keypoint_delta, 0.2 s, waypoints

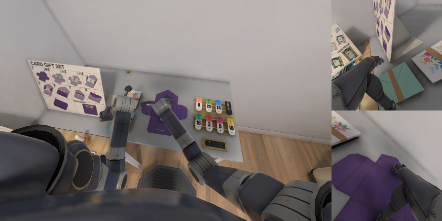R -13 647 419, 0 100 1, 16 -1 99, 96, tips 15 -36 106, 21 130 107, 4 131 108, -13 131 104, -30 123 86. L -268 567 321, 1 99 11, 98 1 -18, 96, tips 15 26 115, 21 -119 116, 4 -119 117, -13 -120 113, -28 -116 93. Base. Head 10 57. Camera 643, 0 84 54, 100 0 0

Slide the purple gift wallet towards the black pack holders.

R492503480498500500501501500t500501500m500497502r500500500l499503497 L500500500t500500500m500500500r500500500l499499499 B500500500
